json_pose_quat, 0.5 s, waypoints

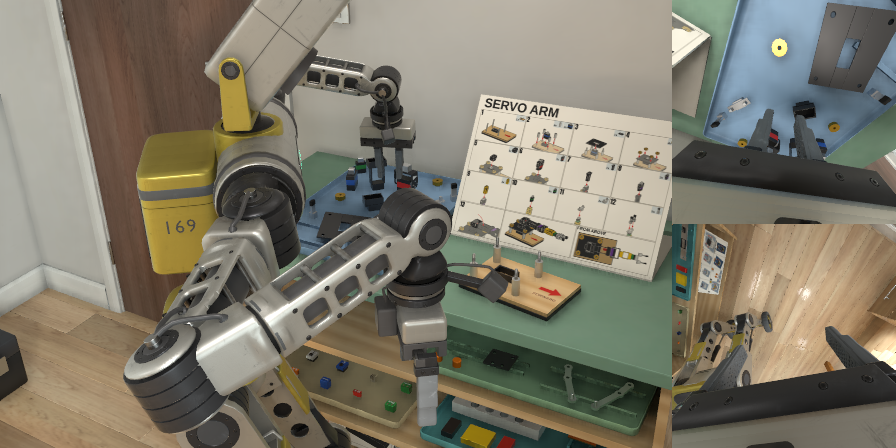R 220 -409 249, 0 0 -100, 0 -100 0, 110. L 315 489 109, 4 11 -99, -94 34 0, 30. Base. Camera 90 -1194 876, 5 88 -46, 99 -9 -6
{"right": {"position": [0.220, -0.409, 0.249], "rotation": [0.000, -1.000, 0.000, 0.000], "gripper": 0.110}, "left": {"position": [0.315, 0.489, 0.109], "rotation": [0.045, -0.572, 0.818, 0.033], "gripper": 0.030}, "base": [0.000, 0.000, 0.000]}

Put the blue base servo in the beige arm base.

{"left": {"position": [0.247, 0.644, 0.094], "rotation": [0.000, -0.594, 0.804, 0.003]}}
